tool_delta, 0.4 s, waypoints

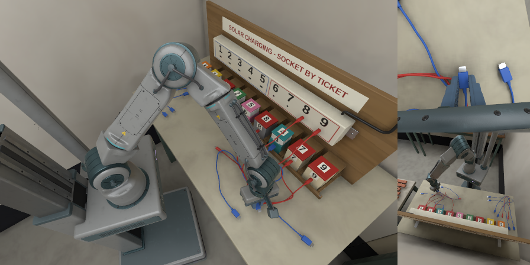R 126 748 228, 3 100 -8, -96 0 -29, 16. Base. Camera 784, -8 80 59, 99 10 0

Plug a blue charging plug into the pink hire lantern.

R436552454505500443484 B500500501
